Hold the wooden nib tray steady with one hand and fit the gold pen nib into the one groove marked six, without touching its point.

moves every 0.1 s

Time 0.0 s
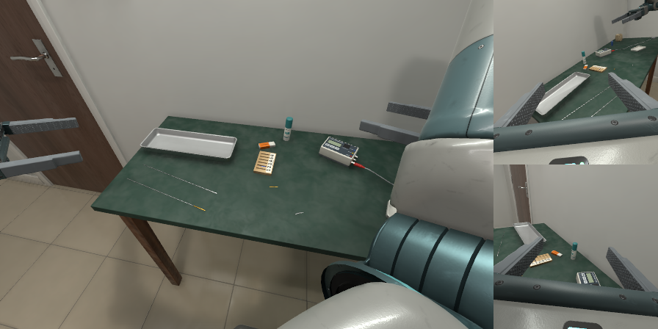C544 R580569368437519576577502564128e585485343 L401575352584519551551505414128e368608249

R500499498500500500460 L500499499500500500460
R497500499500499499460 L500499498507502504500
R492503499500497497460e497495497 L500499498518504511500
R484507500499494495472e495491494 L500499498532507520500
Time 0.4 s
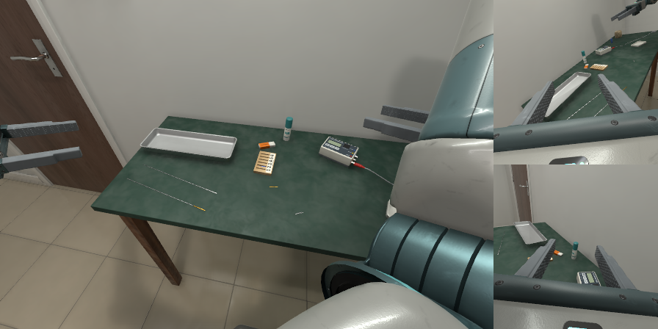C544 R578570368436520575576501565065e584485343 L401575352584519551549517414088e369608249

R477511501499491493500e491490495 L500499499544510527500
R472514501499489491500e483493501 L500499499552512532500
R469516501498488490500e477496507 L499499499556513534500
R467518500498488490500e472499511 L500500499557513535500
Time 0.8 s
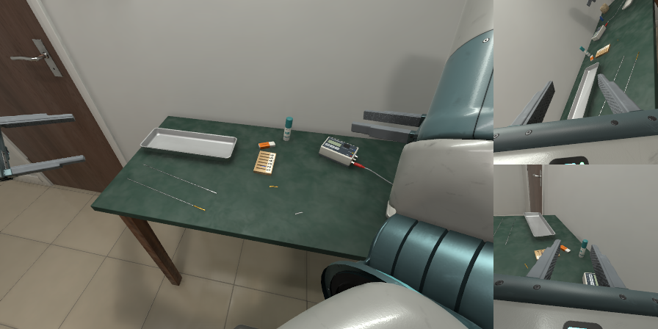C544 R570575369431527567568495573060e581483342 L401575352584519551523572435088e371609252

R466518499498488490500e470500512 L499499499557513535500
R466519498498488491500 L500499498557513535500
R466519498497487491500 L500498498557513535500
R466520497497487491500 L500499498558513536500
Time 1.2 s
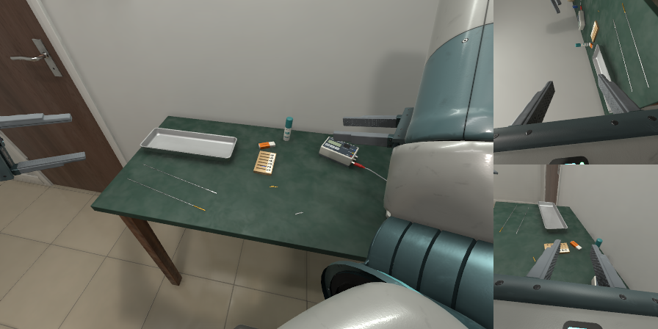C544 R559581369425536556557491582060e572483346 L401575352584519551484598490088e374611254

R466520497497487492500 L500499499558513536500
R466522496497487492500 L500499499558513536500
R466522495497487492500 L500500499557513535500
R466523494496486492500 L500499498557513535500
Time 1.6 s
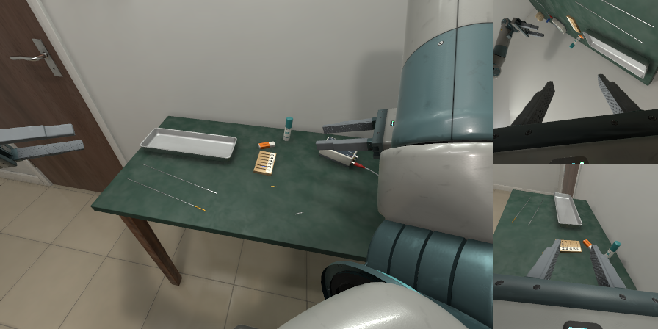C544 R549588368422544544544489589060e562485350 L401575352584519551453572551088e376612255

R467524494496486493500 L500499498557513535500
R467525493496486493500 L500499499558513536500
R468527492496486494500e460517516 L500499499558513536500
R469528491496487494500e456522517 L500499499558513536500
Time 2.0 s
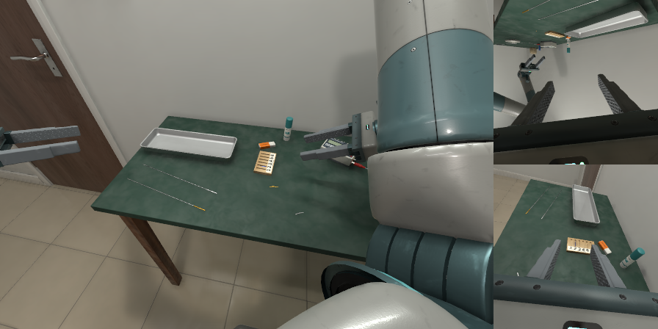C544 R538596366420552530529491595060e552488354 L401575352584519551447507584088e378612257

R470529490495487494500e456524516 L500499499558513535500
R471530489495486494500 L500499499557513535500
R472531488495486495500 L500499498557513535500
R473532487495486495500 L500499498557513536500
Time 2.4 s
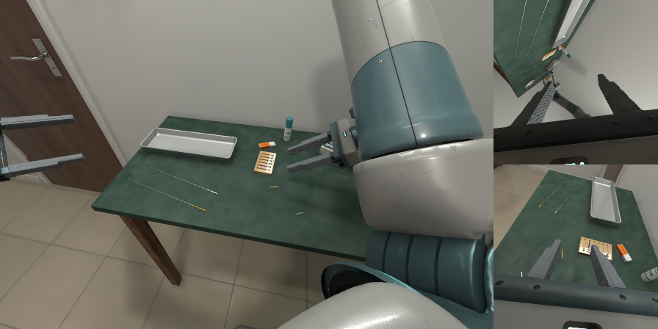C544 R529606363420558515514495599060e539495358 L401575352584519551469439573088e380613258

R475533486495486496500 L500499498558513535500
R479529487496488496500 L500499499553512532500
R484524489496490497500 L500499499546510528500
R490516492 L501499499533507520500
